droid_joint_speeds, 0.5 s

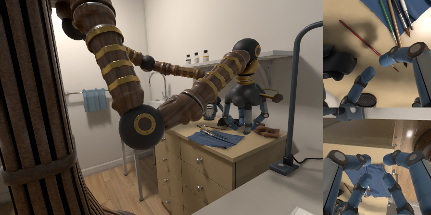R joints 85 24 -73 116 35 -108 -130, 575 -403 284, 21 14 -97, -69 72 -5, 40, tips 0 -30 179, 30 0 179, 0 30 178, -30 0 179. L joints 7 64 -88 55 67 -77 64, 773 -37 201, 0 0 -100, -97 -23 0, 17, tips 0 18 163, 145 0 159, 0 -18 163, -145 0 159. Torso joints 463. Base. Camera 0 -781 494, 48 86 -18, 86 -50 -7

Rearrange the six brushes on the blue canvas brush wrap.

[0.00, 0.00, 0.00, 0.00, 0.00, 0.00, 0.00, 0.79, 0.000, 0.000, 0.000, 0.000, 0.000, 0.000, 0.000, 0.000, 0.000, 0.000, 0.000, 0.000, -0.03, -0.02, 0.01, -0.06, 0.00, 0.03, -0.03, 0.91, 0.000, 0.000, 0.000, 0.000, 0.000, 0.000, 0.000, 0.000, 0.000, 0.000, 0.000, 0.000, 0.000, 0.000, 0.000, 0.000]
